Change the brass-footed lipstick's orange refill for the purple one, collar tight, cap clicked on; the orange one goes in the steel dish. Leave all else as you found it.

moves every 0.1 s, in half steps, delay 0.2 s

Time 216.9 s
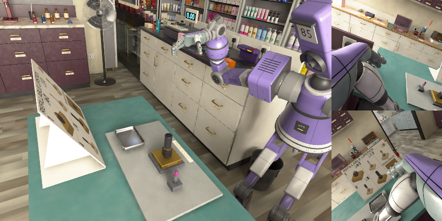C532 R528562480479543412403503525096t515488623i521606624m504606625r487607622e589609538 L614574339430559541555507583096t515512623i521394624m504394625r487393622e712604329

hold
B503498498
B509493491
B518485482
B527477474
B534471468
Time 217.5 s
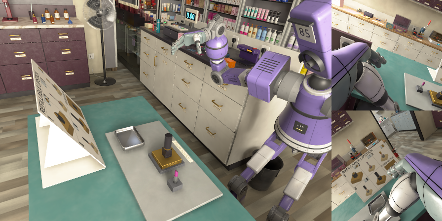C532 R526562482477543413404502526096t515488623i521606624m504606625r487607622e588609538 L610574340431559542557507582096t515512623i521394624m504394625r487393622e709604328

B539467463
B542465460
B543464459
B541465460
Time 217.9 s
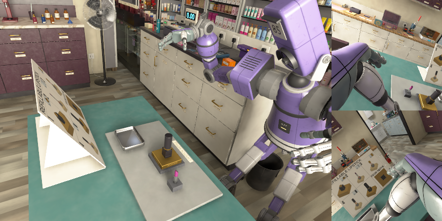C532 R511562495469543415406503535096t515488623i521606624m504606625r487607622e579609544 L580574345435559549564507576096t515512623i521394624m504394625r487393622e681604325

B536469465
B530474470
B523481478
B515488486
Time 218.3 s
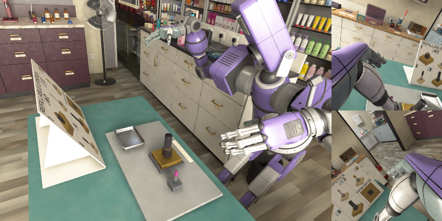C532 R494563512460543419411503545096t515488623i521606624m504606625r487607622e568609554 L547575356441559556572507569096t515512623i521394624m504394625r487393622e643604324

B506495494
hold
hold
hold
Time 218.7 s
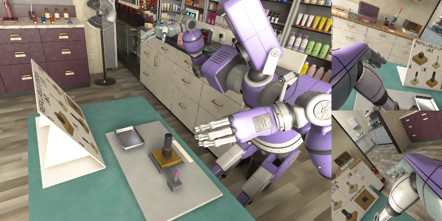C532 R490563518457543421413503549096t515488623i521606624m504606625r487607622e564609558 L536575360443559558575507566096t515512623i521394624m504394625r487393622e628604325

hold
hold
hold
hold
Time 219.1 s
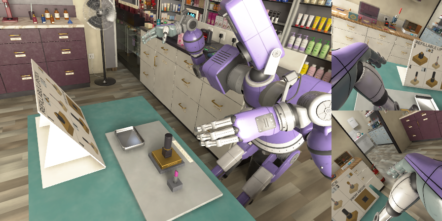C532 R490562518457543421413503549096t515488623i521606624m504606625r487607622e564609558 L537574359443559558575507566096t515512623i521394624m504394625r487393622e629604325

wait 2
Lr500503501
Li501500500m501500500r500525500
Li502500500m502500500r501555484
Li502500500r502558458
Lr502537446
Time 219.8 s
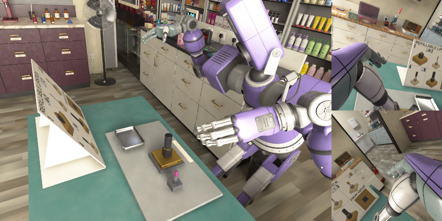C532 R490562518457543421413503549096t515488623i521606624m504606625r487607622e564609558 L537574359443559558575507566096t515512623i522395624m505394625r487410623e629604325

Lr501511465
Lr501502485
Lr501500496
hold
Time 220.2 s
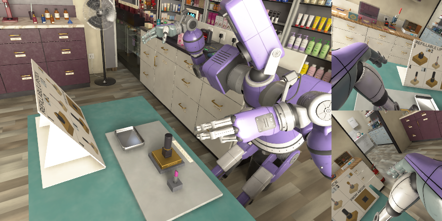C532 R490562518457543421413503549096t515488623i521606624m504606625r487607622e564609558 L537574359443559558575507566096t515512623i523394624m506394625r489459570e629604325

Rr500498500
Ri501500500m501500500r500475500 Lr500500499
Ri502500500m502500500r501445484
Ri502500500r502441458
Rr503463446
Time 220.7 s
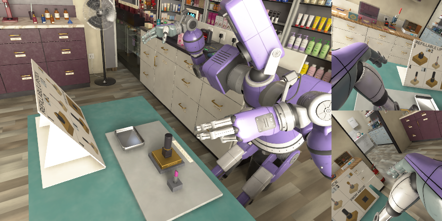C532 R490562518457543421413503549096t515488623i521606624m504606625r487599622e564609558 L537574359443559558575507566096t515512623i523394624m506394625r490460567e629604325

Rr501490465
Rr501499485
Rr500500496
hold
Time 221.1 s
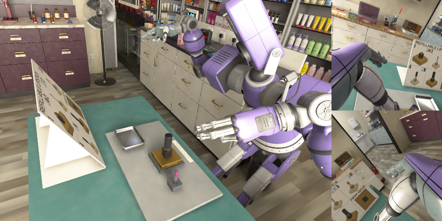C532 R490562518457543421413503549096t515488623i523606624m506606625r490541570e564609558 L537574359443559558575507566096t515512623i523394624m506394625r490460566e629604325

L499502501499502499500
L496506507497506497500e501492499
L492512512494512495500e504484496
L491518513491518492500e505476494
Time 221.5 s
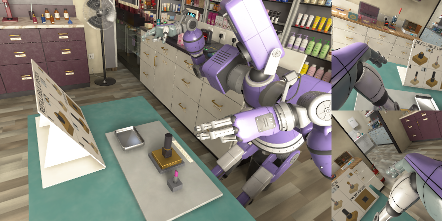C532 R490562518457543421413503549096t515488623i523606624m506606625r490541567e564609558 L537575360444559558575507566096t515512623i523394624m506394625r490460566e629604325

L489524515490524488500e507470493
L491530513490526488500e507462495
L492532509490528488500e510462495
L494534500494526489500e517462497
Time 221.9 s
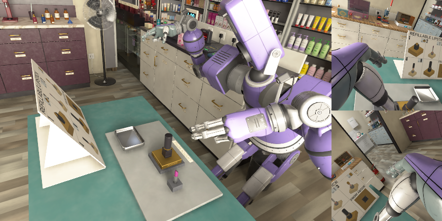C532 R490562518457543421413503549096t515488623i523606624m506606625r490541566e564609558 L536578362455566560583506556096t515512623i523394624m506394625r490460566e629600323

L497534492495522490500e524460498
L498532482498518493500e528464499
L500530473500514494500e527470500
L503526467501510499500e527474503
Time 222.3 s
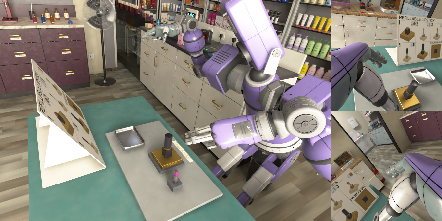C532 R490563518457543421413503549096t515488623i523606624m506606625r490541566e564609558 L535586363472572563592501539096t515512623i523394624m506394625r490460566e633592323

L503522465503506500500e527478503
L504520466503502503500e526482505
L504516469503500503500e523490505
L505512474e514488502
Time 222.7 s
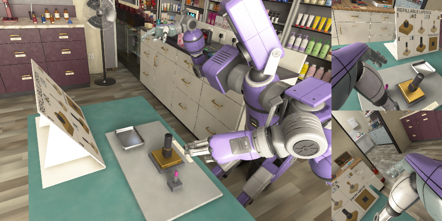C532 R490562518457543421413503549096t515488623i523606624m506606625r490541566e564609558 L536591357479572566595499531096t515512623i523394624m506394625r490460566e638586323

L502508486
L501502493
hold
hold
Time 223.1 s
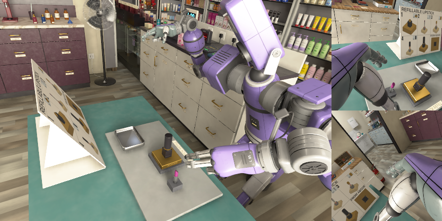C532 R490563518457543421413503549096t515488623i523606624m506606625r490541566e564609558 L536594352478571567595500531096t515512623i523394624m506394625r490460566e641584324

hold
R501508479503492500500t500504501i500493501m500496500 Lt500496501i500507501m500504500
R500518453506482500500t500510501i500487501m500490500 L499500501501500501500t500490501i500513501m500510500
R497526429509470503500t500511501i501486501m500488500 Lt500489501i501514501m500512500
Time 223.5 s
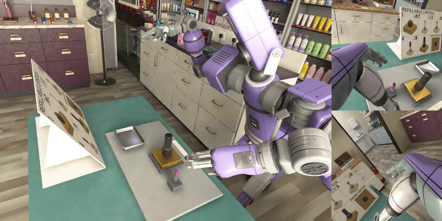C532 R490563517457543420412503548096t515488623i523605624m506606625r490541566e564609558 L536594351478571567595500531096t515512623i523395624m506394625r490460566e641584324

R498532411511464502500t500513500i501489500m500488500 L500500500500500500500t500488500i501511500m500512500
R499536404511462502500t500512500i500489500m500488500 Lt500488500i500511500m500512500
R499536404511460502500t500512500i500489500m500488500 Lt500487500i500511500m500512500
R499536401511458502500t500513500i500490500m500488500 Lt500488500i500505500m500512500
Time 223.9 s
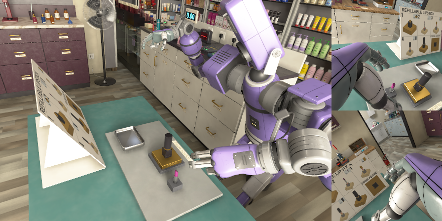C532 R490569501475549416404499528073t515502624i524588626m506592625r490541566e562609557 L536594351478571567595500531073t515498624i524412626m506408625r490460566e642584324

R499536398511460502500t500505500i500495500m500495500 Lt500495500i500505500m500505500
R498536400511460502500t500503500i500497500m501495500 Lt500497500m500505500
R499536401513460501500t500503500m501496500 Li500502500m500502500
R498536400513460501500t500507499i500495499m500496499r500500499 Lt501487498i499506499m500507498r500500498
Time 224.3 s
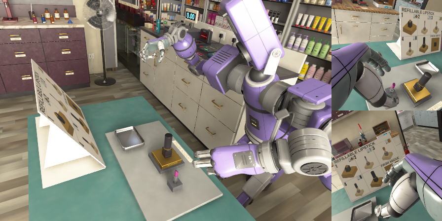C532 R491577480499556417400496499050t515514624i524578626m506580625r490541566e557606557 L536594351478571567595500531051t515486624i524421626m506420625r490460566e642584324

R499536398511460502500t500501500i500499500m500499500 Lt500499500i500501500m501501500r499500500
R499536398511460502500t499500500 Lt500501500r500500501
R498536400511462502500t500499500 Lr500500501
R499536398511462502500i500501500 Lm500499500
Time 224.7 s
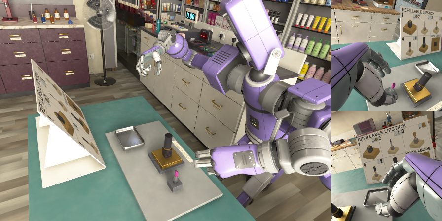C532 R492585459522563426405497469043t515518624i524575625m506576625r490541566e546595556 L536594351478571567595500531041t516481624i523424625m506424625r490460565e641584324

R499534401511462502500r500500501
R498528419509470503500
R499520439506478503500e455460458
R500510470
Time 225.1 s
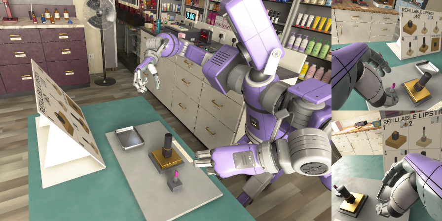C532 R492592439540569440417500444044t515518624i524576626m507577625r490541566e531577548 L536594351478571567595500531046t515484624i524423626m507423625r490460566e641584324

hold
R499500499500500500500
hold
hold
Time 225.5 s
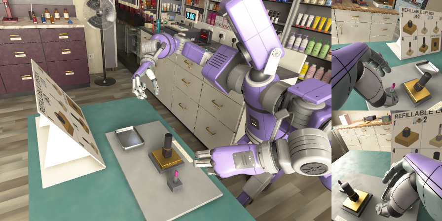C532 R492594434544571444421500438044t515518624i524576625m507577625r490541566e525572542 L536594351478571567595500531046t515484624i524423626m507423625r490460566e642584324

hold
hold
R499500504
R496500507500502500500
R496500510501504501500
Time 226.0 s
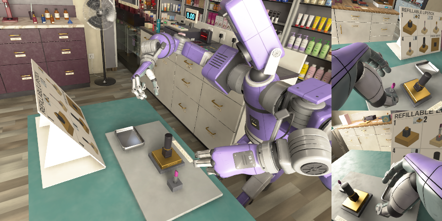C532 R492594434544571444421500438044t515518624i524576625m507577625r490541566e525572541 L536594351478571567595500531046t515484624i524423626m507423625r490460566e642584324

R495500512501506501500e510498510
R494500516501506501500e513498512
R491498519500506500500e515500514
R489500520500508500500e515504514
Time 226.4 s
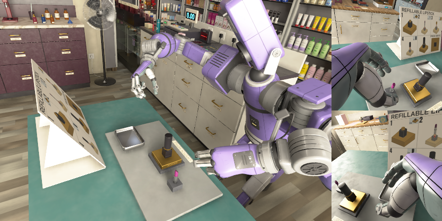C532 R491594436541571443419500441044t515518624i524576626m507577625r490541566e526572543 L536594351478571567595500531046t515484624i524423626m507423625r490460566e642584324

R487500523500508500500e516504515 L500500500
R488502525500508500500e516506515
R490502526500510500500e518506513
R491504524500510500500e518512516
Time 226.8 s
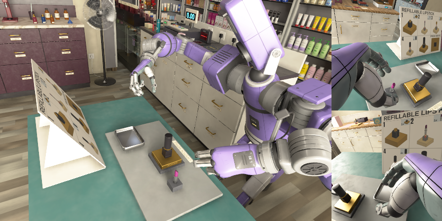C532 R489594440538571441416500445044t515518624i524576625m507577625r490541566e529573545 L536594351478571567595500531046t515484624i524423626m507423625r490460566e642584324

R491502522499508499500e515516514
R492504520497508497500e513516509
R495506517497508497500e513520509
R496506513497508497500e509524508
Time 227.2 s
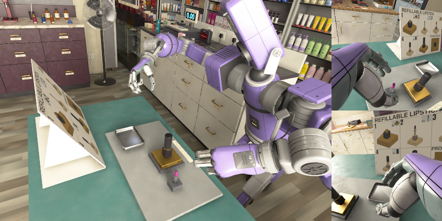C532 R487595445535570438413500451044t515518624i524576625m507577625r490541566e532575548 L536594351478571567595500531046t515484624i524423626m507423625r490460566e642584324

R497506509497506497500e506524503
R500508503496504496500e503524503
R503508497496502496500
R504508493496500496500e500504500
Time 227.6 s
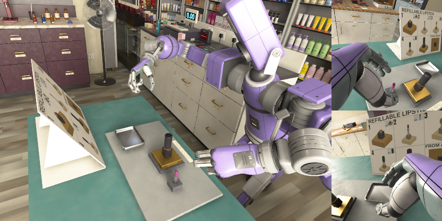C532 R486596448533568434410501456044t515518624i524576625m507577625r490541566e534580550 L536594351478571567595500531046t515484624i524423626m507423625r490460566e642584324

R505506486494500497500
R508506480494498497500e504442496
R512504475496496499500
R510500474497496500500e466616474
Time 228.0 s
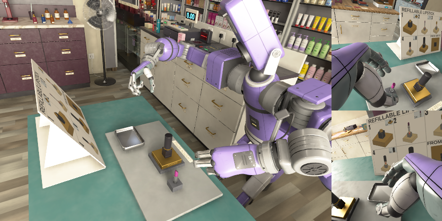C532 R487597445535564432410501456044t515518624i524576625m507577625r490541566e534581550 L536594351478571567595500531046t515484624i524423626m507423625r490460566e642584324

R514504470499494499500
R510502471499496499500
R510500471499496499500
R514498467500496500500
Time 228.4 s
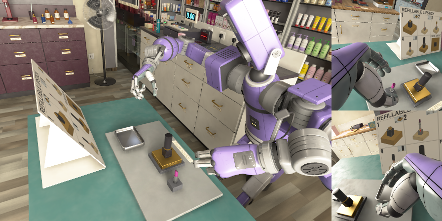C532 R490598439539564433413501450044t515518624i524576625m507577625r490541566e532574548 L536594351478571567595500531046t515484624i524423626m507423625r490460566e642584324

R517496461501494501500
R520496458501494501500
R521496457502492504500
R518498465502492504500
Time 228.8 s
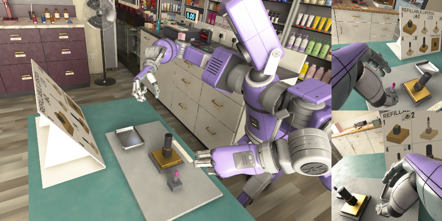C532 R493598434541565436415501447044t515518624i524576625m507577625r490541566e528579545 L536594351478571567595500531046t515484624i524423626m507423625r490460566e642584324

R515496475504494504500
R513498480504494504500
R512498481504494504500
R509500487503496503500
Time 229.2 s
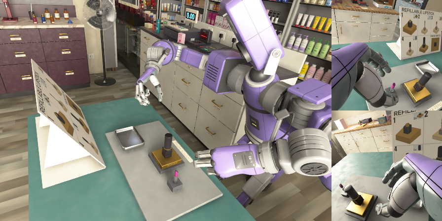C532 R496597427542568440418501443044t515518624i524576625m507577625r490541566e522581540 L536594351478571567595500531046t515484624i524423626m507423625r490460566e642584324

R507500490503498503500e485540484 Le499500501
R505500491503498503500e485536484
R503502494
hold
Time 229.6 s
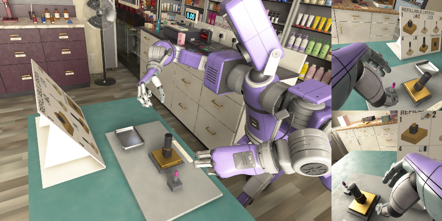C532 R498598425542570443419500441044t515518624i524576625m507577625r490541566e519583537 L536594351478571567595500531046t515484624i524423626m507423625r490460566e642584324

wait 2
R500500500
R500500500501500501500
R499500501
R497500503501500501500
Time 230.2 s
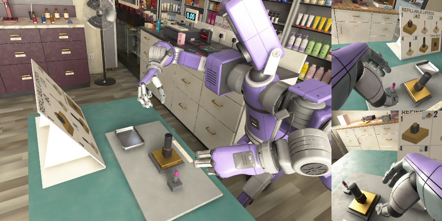C532 R499598424542570443420500441044t515518624i524576625m507577625r490541566e518585536 L536594351478571567595500531046t515484624i524423626m507423625r490460566e642583324

R496500507501502501500
R493500510503504503500e504488504
R492500512506504503500e506484508
R489498515506504503500e507484510
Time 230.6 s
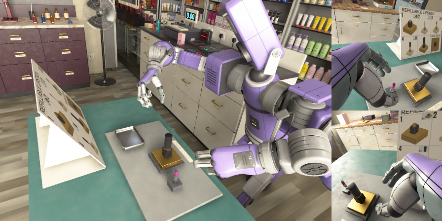C532 R498598425541571443419500441044t515518624i524576625m507577625r490541566e519585536 L536594351478571567595500531046t515484624i524423626m507423625r490460566e642583324

R488498519504506504500e510486512
R485500522506506505500e510486515
R485500525507506504500e512486514
R483498528507508504500e515484514 Le503496500
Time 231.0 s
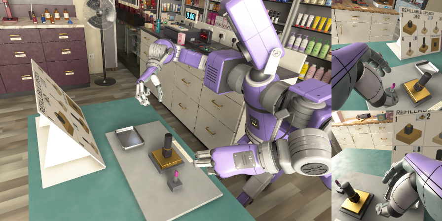C532 R496598428538574445417500444044t515518624i524576625m507577625r490541566e520582538 L536594351478571567595500531046t515484624i524423626m507423625r490460566e642583324

R480498530506510505500e518486516 Le503498500
R480498533504510504500
R482498538506512503500
R482498538504512501500
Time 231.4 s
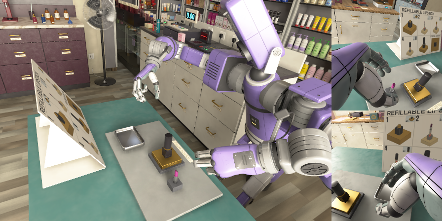C532 R492597434532578446414500449044t515518624i524576625m507577625r490541566e523579541 L536594351478571567595500531046t515484624i524423626m507423625r490460566e642583324

R480498539503512503500
R482500540501512501500
R483500542500514500500e526506519
R486500539499512499500e525508517
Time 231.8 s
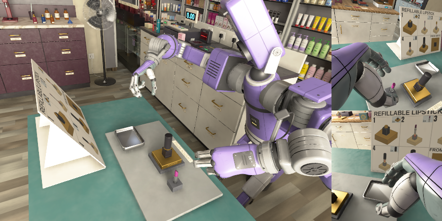C532 R488597442526580446410500456044t515518624i524576625m507577625r490541566e528579545 L536594351478571567595500531046t515484624i524423626m507423625r490460566e642583324

R487502534499510499500e522510518
R488504530497510497500e522512515
R492504526494510497500e522510515
R495506520493508496500e520510513
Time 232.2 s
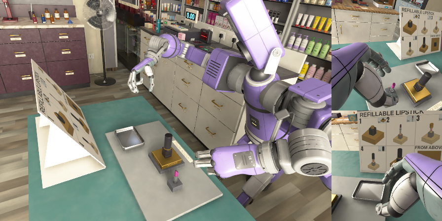C532 R484597450522580443407500464044t515518624i524576625m507577625r490541566e533581549 L536594351478571567595500531046t515484624i524423626m507423625r490460566e642583324

R498508514493504496500e515508511
R499508507493502496500
R500508500491500495500
R504510490491498495500
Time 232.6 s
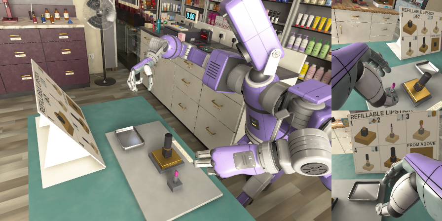C532 R483598454520576439405501469044t515518624i524576625m507577625r490541566e537583552 L536594351478571567595500531046t515484624i524423626m507423625r490460566e642584324

R505508483491496495500e496502499
R509506476493494496500e491500495
R510504471493492496500e488496492
R511502467493492496500e483494489
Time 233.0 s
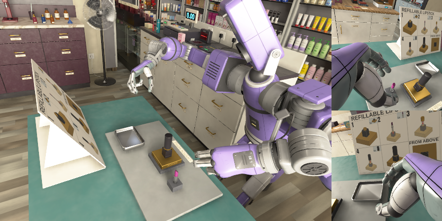C532 R484600452524571434405502468044t515518624i524576625m507577625r490541566e538583552 L536594351478571567595500531046t515484624i524423626m507423625r490460566e642584324

R514500464494490497500e480492487
R517500461496488499500
R518498460497488500500
R518496457497488500500
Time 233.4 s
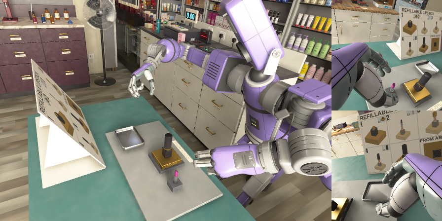C532 R487600445530568433407503462044t515518624i524576625m507577625r490541566e534582550 L536594351478571567595500531046t515484624i524423626m507423625r490460566e642583324

R520494458499488501500
R518494462501488501500
R520494464501488501500
R518494465500488503500
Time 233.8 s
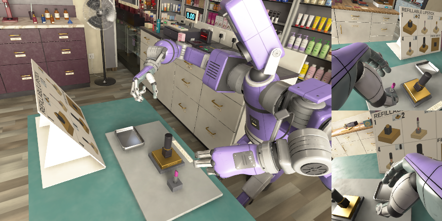C532 R491600437535567434411502454044t515518624i524576625m507577625r490541566e529581546 L536594351478571567595500531046t515484624i524423626m507423625r490460566e642583324

R519494468502488504500
R517496472503490503500
R515496478503492503500
R513496480501492501500
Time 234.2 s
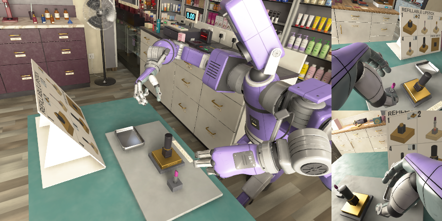C532 R495598430540568439416501446044t515518624i524576625m507577625r490541566e524579541 L536594351478571567595500531046t515484624i524423626m507423625r490460566e642583324

R511496483500494503500
R508498488501496501500
R505498491501496501500
R503500494501498501500
